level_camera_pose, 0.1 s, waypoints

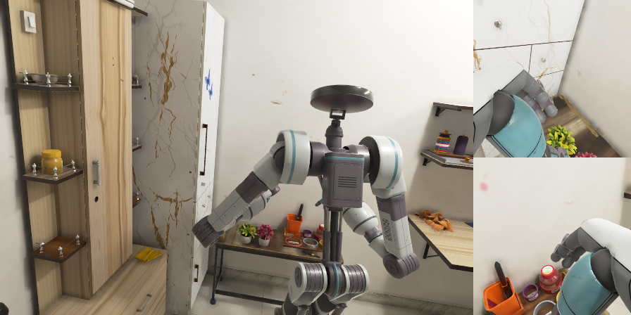R 609 706 1753, -39 75 54, 81 0 58, 104, tips 21 -4 153, 30 120 155, 6 120 155. L 209 706 1731, 33 74 58, 87 -1 -48, 50, tips 21 -23 153, 30 -93 154, 6 -94 154. Base. Camera 1629, 2 26 97, 100 -8 0
R652676688461575554581500558104t500500500i500500500m500500500 L552676683533574558587499452050t500500500i500500500m500500500 B500500500

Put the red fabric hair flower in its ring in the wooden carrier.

R652676688461575554581500558105t500501500i499500500 L552677683533574558588499452050i500501500m500501500 B494507595
